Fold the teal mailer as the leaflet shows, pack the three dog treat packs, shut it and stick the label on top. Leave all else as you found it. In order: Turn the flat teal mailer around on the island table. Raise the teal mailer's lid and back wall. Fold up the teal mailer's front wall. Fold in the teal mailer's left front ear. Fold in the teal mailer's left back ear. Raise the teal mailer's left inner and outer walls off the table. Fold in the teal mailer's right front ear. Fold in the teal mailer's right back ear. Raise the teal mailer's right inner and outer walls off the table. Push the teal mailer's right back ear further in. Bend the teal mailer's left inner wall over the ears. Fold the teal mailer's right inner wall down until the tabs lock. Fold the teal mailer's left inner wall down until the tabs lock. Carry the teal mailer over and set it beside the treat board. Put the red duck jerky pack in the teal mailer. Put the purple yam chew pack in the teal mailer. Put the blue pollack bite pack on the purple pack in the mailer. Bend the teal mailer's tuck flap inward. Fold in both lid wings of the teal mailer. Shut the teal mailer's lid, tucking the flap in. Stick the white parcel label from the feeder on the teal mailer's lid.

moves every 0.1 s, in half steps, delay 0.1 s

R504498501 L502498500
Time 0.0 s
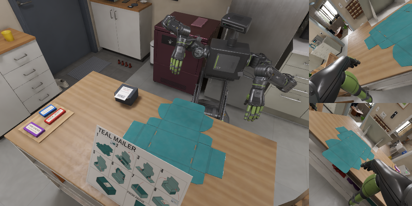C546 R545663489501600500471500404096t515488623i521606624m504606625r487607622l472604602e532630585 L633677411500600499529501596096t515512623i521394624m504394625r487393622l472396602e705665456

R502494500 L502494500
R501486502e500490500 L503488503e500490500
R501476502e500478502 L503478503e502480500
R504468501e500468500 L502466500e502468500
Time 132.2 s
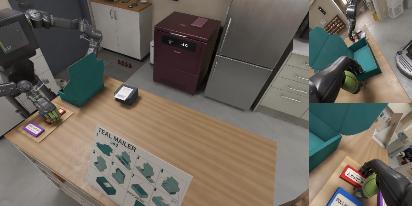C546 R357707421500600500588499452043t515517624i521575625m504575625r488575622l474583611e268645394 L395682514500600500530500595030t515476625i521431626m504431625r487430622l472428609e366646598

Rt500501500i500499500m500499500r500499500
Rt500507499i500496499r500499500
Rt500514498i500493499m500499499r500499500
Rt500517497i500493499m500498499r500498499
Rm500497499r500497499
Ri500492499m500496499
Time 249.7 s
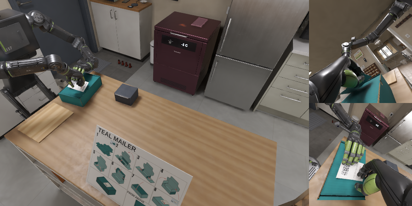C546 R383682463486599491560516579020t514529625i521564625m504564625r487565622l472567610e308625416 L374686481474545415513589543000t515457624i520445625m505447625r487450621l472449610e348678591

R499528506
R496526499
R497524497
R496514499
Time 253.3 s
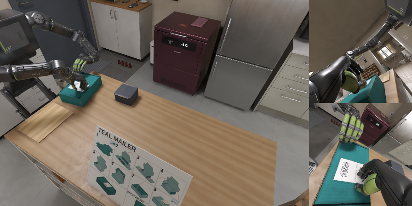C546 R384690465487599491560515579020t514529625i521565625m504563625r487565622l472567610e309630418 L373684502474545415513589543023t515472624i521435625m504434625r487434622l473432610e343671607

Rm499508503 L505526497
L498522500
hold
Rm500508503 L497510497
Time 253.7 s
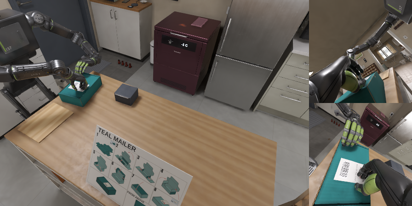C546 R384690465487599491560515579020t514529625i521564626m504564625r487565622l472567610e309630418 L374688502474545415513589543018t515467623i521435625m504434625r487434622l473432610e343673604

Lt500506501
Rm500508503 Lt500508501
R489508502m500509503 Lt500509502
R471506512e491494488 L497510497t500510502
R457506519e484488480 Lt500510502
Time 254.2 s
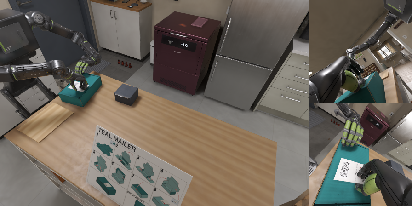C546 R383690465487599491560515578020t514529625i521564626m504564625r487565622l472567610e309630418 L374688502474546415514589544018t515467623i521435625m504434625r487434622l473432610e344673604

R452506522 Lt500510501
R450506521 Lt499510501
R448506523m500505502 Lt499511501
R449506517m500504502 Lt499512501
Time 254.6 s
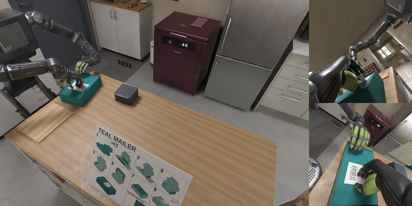C546 R375690470488599491560514578022t514529625i521564626m504567626r487565622l472567610e305627413 L374688502474546415514589544019t516469624i521435625m504434625r487434622l473432610e344672604

R454504504m500503502
R471504485m500502502 Lt499512501
R497504470m500500501 Lt499512501
R524506467m500499501 Lt500512501
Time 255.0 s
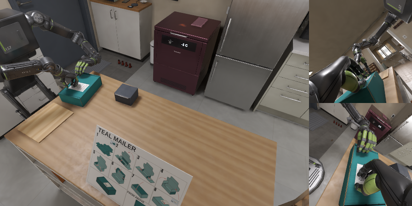C546 R367690471488599492560514579023t514529625i521564626m504569627r487565622l472567610e301627409 L374688502474546415514589544021t515470624i521435625m504434625r487434622l473432610e344672604

R547506468m500499500e518502519 Lt500513501
R555504474m500500501
R559502477m500502501
R556502488
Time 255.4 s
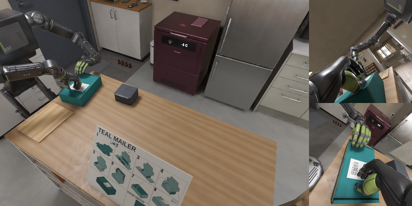C546 R375690465486599492560515579019t514529625i521564626m504563625r487565622l472567610e304628412 L374688501474546415514589544021t515470624i521435625m504434625r487434622l473432610e344673604

R548504507m500504502 Lt500513501
R537504527m500506502
R525504545 Lt500513501
R503502550m499508503 Lt500514501
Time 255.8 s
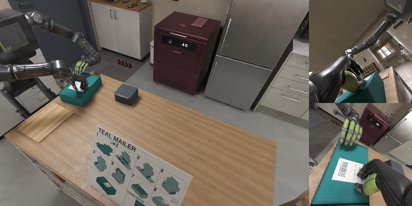C546 R386690466486599492560515579017t514529625i521562625m504561624r487565621l472567610e311630421 L374688501474546415514589544022t515471624i521435625m504434625r487434622l473432610e344673604

R470502540i500503501
R444504528m499508503e481484469
R435504522i500501500e474486463 Lt499514501
R433504522e477492468
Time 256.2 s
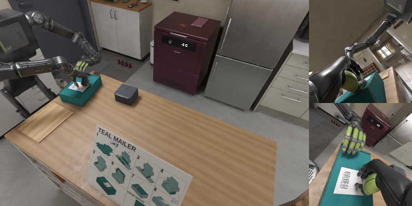C546 R384690474487599491560515578020t514529625i521564626m504564625r487565621l472567610e311628421 L374688501474546415514589544022t516471624i521435625m504434625r487434622l473432610e344672604

R434504520e476492470
R445498516i500499500m501503502e483488477 L496502499t499514501
R470482507 L496480499t498514501
R487460495m501501501 L499454506
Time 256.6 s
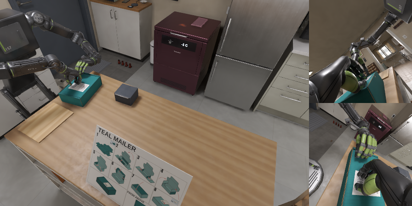C546 R370690479487599491560515578022t514529625i521565626m503568627r487565621l472567610e306625414 L374688501474546415514589544023t515472624i521435625m504434625r487434622l473432610e344672604

R493436476500502498500m500497499 L499432520500496500500
R490430455503506495500m500496498 L501432533504490501500t501492500
R489440434504510493500m500496498 L505450542510482502500t501488499
R492452418504512491500e449482455 L511466548514476503500e474448560
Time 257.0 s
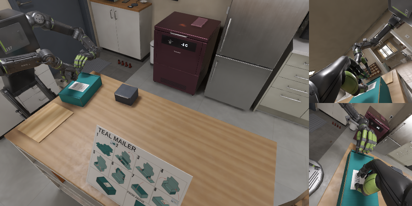C546 R369681476488599492561514578021t514529625i521564626m504567627r487565621l472567610e302620409 L375678504476547415512588545035t514484625i521435625m504434625r487434622l473432610e344666612

R495458415506514491500e442484456 L517472551514472503500
R495460417507514489500 L519474552514472503500
R495460417505514489500 L517476551516472504500t500499500
R495466433504512493500 L511480540512478503500t500499500
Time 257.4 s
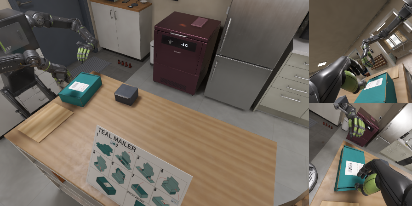C546 R367669457495600497570505571020t514529625i521564626m504565625r487565621l472567610e289617400 L380670517492556417499583556024t515473624i521435625m504434625r487434622l473432610e338652625

R496482466 L504488519506490501500
hold
R500500500
hold
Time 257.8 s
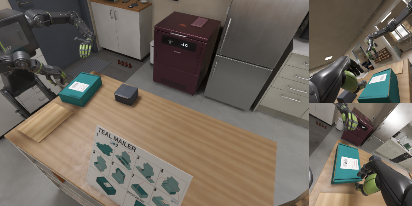C546 R367665448499600500574501567020t514529625i521564626m504565625r487565621l472567610e283617396 L382668522500560420492580560023t515472624i521435625m504434625r487434622l473432610e336643630

hold
R496498499500500498500
R496498499 L492498498
hold
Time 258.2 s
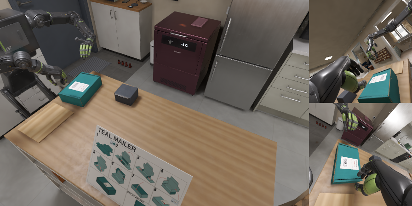C546 R367665448499600499574501567020t514529625i521564626m504565625r487565621l472567610e283617396 L382668522499560420492580560023t515472624i521435625m504434625r487434622l473432610e336643630

hold
hold
hold
hold
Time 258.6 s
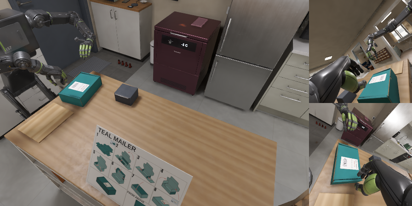C546 R367665448499600500574501567020t514529625i521564626m504565625r487565621l472567610e283617396 L382668522499560420492580560023t515472624i521435625m504434625r487434622l473432610e335643630

hold
hold
hold
hold
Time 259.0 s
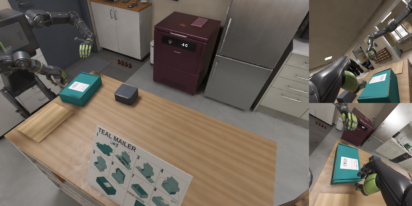C546 R367665448499600500574501567020t514529625i521564626m504565625r487565621l472567610e283617396 L382668522499560420492580560023t515472624i521435625m504434625r487434622l473432610e335643630

done
